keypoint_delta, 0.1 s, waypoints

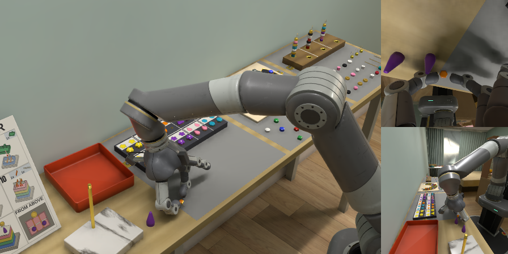R 17 924 940, 34 94 -8, 36 -5 93, 23, tips 0 -24 158, 30 125 157, 0 22 160, -30 125 157. Base. Camera 939, 3 59 81, 100 -5 0

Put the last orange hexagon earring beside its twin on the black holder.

R500502499503500510498500494t500505500i500499500m500496500r500500500 B500500500
